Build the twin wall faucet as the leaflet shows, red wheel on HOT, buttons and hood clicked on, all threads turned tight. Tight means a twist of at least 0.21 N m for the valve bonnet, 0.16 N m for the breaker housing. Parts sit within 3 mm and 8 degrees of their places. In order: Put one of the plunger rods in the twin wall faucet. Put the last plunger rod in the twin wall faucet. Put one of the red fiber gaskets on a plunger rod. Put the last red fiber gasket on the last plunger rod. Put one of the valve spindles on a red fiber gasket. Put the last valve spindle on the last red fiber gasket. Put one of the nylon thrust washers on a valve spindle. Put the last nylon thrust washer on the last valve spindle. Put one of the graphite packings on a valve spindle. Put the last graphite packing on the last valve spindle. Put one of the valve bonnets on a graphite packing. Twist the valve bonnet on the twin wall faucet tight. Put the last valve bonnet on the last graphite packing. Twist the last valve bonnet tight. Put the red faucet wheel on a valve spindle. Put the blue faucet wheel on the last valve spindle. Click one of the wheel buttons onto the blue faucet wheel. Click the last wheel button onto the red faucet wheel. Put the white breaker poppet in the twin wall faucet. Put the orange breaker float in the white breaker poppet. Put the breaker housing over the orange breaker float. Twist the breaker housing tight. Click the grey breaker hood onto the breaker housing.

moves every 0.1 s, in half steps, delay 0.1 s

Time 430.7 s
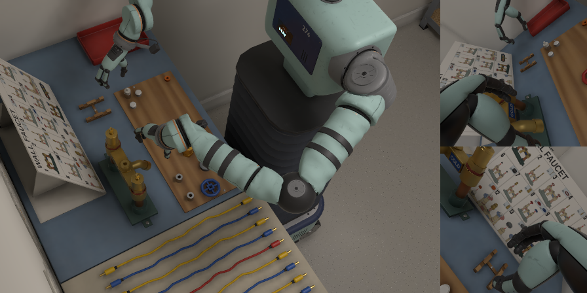C559 R457828494500600499424500435045t512510604i521568605m505568605e485756578 L489822438500600499583499444070t512502604i520419606m505420605e569775385

L524548563502464500500
L525548561500464502500
L525546561500464502500
L525548561500464500500
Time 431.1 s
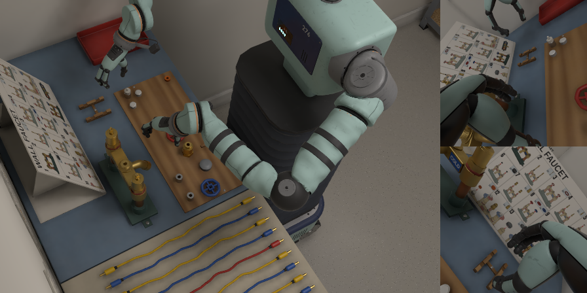C559 R457828494500600499424500435045t512510604i521568605m505568605e485756578 L494833452500600500595500468070t512502604i520419606m505420605e568784390

L523548560500466500500
L521546556500466502500
L520544550500466502500
L519544544500470502500
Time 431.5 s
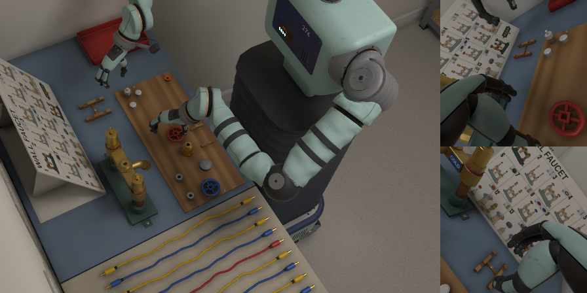C559 R457828494500600499424500435045t512510604i521568605m505568605e485756578 L498845465500600500600500494070t513502604i520419606m505420605e567798402

L518544537500474500500
L512534524500482500500
L508520511500490502500
L506508503
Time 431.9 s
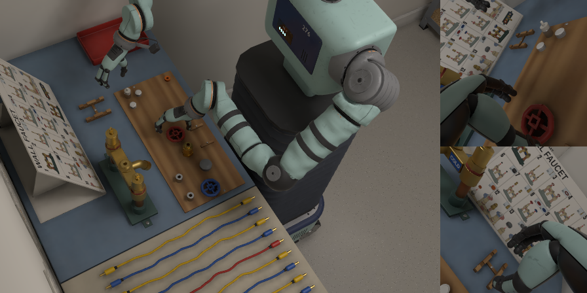C559 R457828494500600499424499435045t512510604i521568605m505568605e485756578 L501853472500600500599500511070t513502604i520419606m505420605e569807414

hold
L502498500500500500500
hold
hold
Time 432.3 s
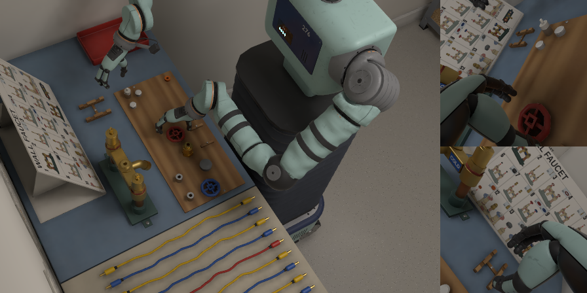C559 R457828494500600499424500435045t512510604i521568605m505568605e485756578 L501854472499600500599501512070t513502604i520419606m505420605e569808415

L504504499500498500500
L504514499500498498500
L504522499
L504526499
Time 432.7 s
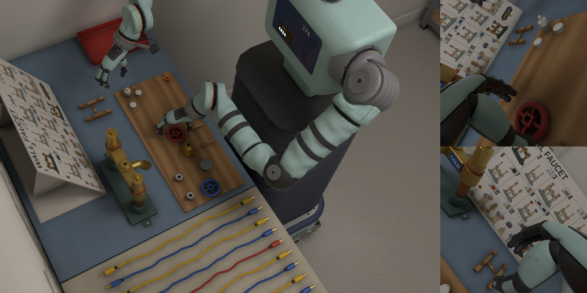C559 R457828494500600499424499435045t512510604i521568605m505568605e485756578 L501857472500600500599500513070t513502604i520419606m505419605e570809415

L504522499
L504514499
hold
L502502498
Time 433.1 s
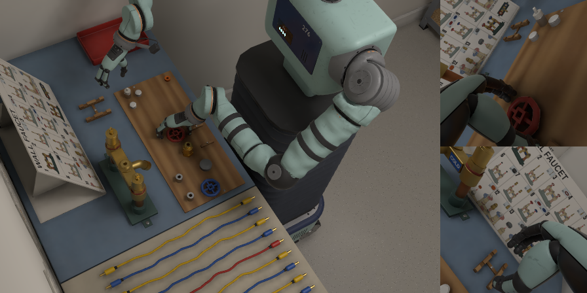C559 R457828494500600499424499435045t512510604i521568605m505568605e485756578 L502861472500600500599500513070t513502604i520419606m505420605e571810416

hold
Lt500497500i500501499m500503500
Lt500494500i500503499m500506500
Li500504500
L504500499t500495500i500506500
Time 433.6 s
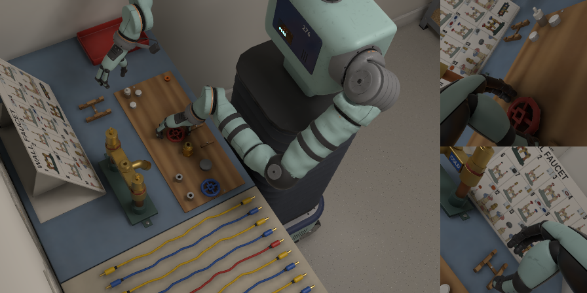C559 R457828494500600499424500435045t512510604i521568605m505568605e485756578 L501861472500600500599500513065t513499604i520422605m505421605e571810416

Lt500494500i500506500m500505500
Li500505500m500505501
Lt500494500i500506500m500505500
Lt500495500i500506500m500505500
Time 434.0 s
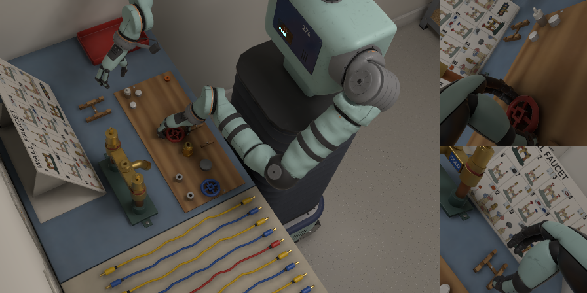C559 R457828494500600499424499435045t512510604i521568605m505568605e485756578 L502861472500600500599500513055t513494604i520427605m505425605e571810416

Lt500500501i500501500
Lm500505500
Lt500496500i499502500m500501500
Lt501489499i499506500m500503500
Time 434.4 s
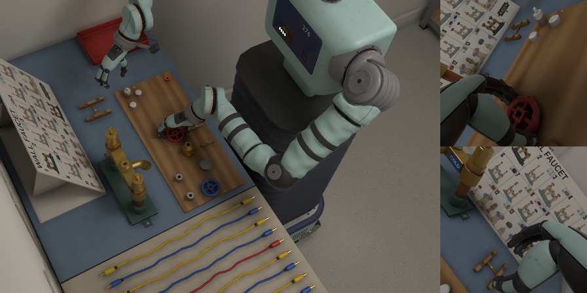C559 R457828494500600499424499435045t512510604i521568605m505568605e485756578 L501861472500600500599500513053t512494605i520428605m505429605e571810416

L504500499500498500500t501482498i499509500m500506500
Lt501482498m500507499
L502500498500500500500t501483498i499510499m500509499
L502492498
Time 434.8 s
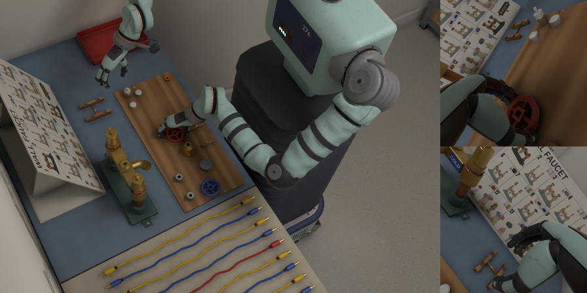C559 R457828494500600499424499435045t512510604i521568605m505568605e485756578 L502861472500600500599500514051t512492605i520429605m505428605e571810416

L503480496e493492493
L498462489
L494448477
L487436457
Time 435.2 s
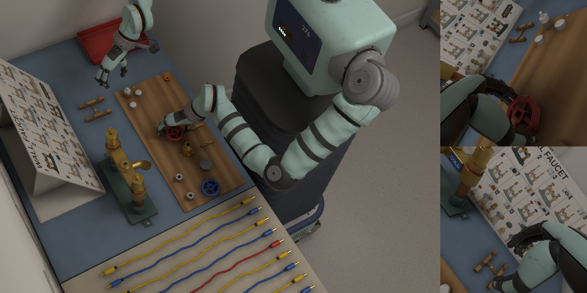C559 R457828494500600499424500435045t512510604i521568605m505568605e485756578 L501856470500600500599500514050t513492605i520429605m505429605e570809415

L481428440500502500500
L478426432e490454448
L475426429500502500500
L473424427
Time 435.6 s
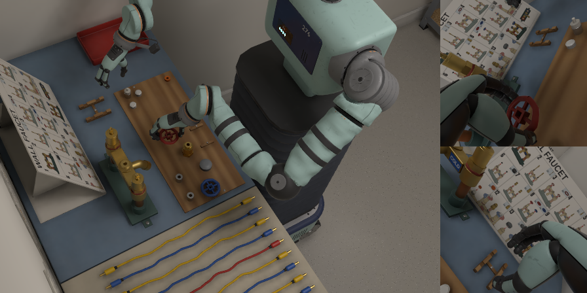C559 R457828494500600499424499435045t512510604i521568605m505568605e485756578 L496840457500600500599500513050t513492605i520429605m505429605e569802405

L475424427
L475424429500502500500
L475426429
L477426428
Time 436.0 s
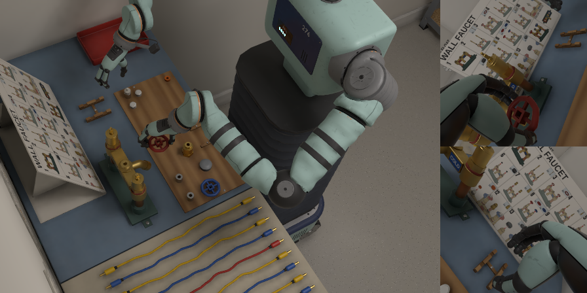C559 R457828494500600499424499435045t512510604i521568605m505568605e485756578 L490824441500600500599500511050t513492605i520429605m505429605e568791395

L477426426
L474430423500502500500
L474438423
L475460425
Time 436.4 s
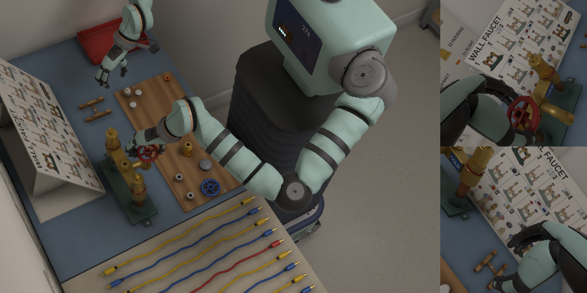C559 R457828494500600499424499435045t512510604i521568605m505568605e485756578 L484809424500600501599500510050t513492605i520429605m505429605e569780387

L476484431
L484500451
L493508470
hold
